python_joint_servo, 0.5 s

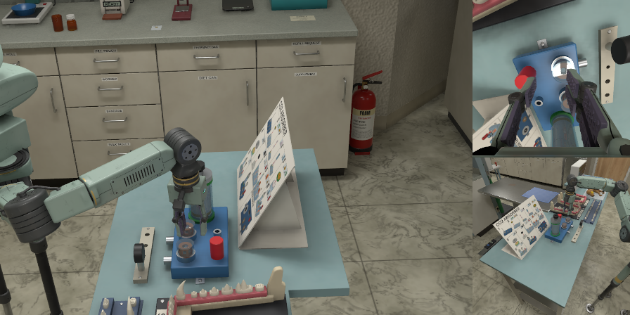R joints 37 111 -79 97 -66 95 137, 699 143 143, -1 7 -100, -96 -28 -1, 45. Torso joints 613. Base. Camera 1444 -910 1090, -43 75 -50, 87 49 -3
arm.servo_j([0.653, 1.929, -1.370, 1.691, -1.144, 1.657, 2.395])
arm.gripper.move(0.045)
torso.move(0.613)
base.move(0.000, 0.000, 0.000)

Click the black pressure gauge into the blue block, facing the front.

arm.servo_j([1.008, 1.789, -1.190, 2.015, -1.000, 1.671, 2.198])
arm.gripper.move(0.037)
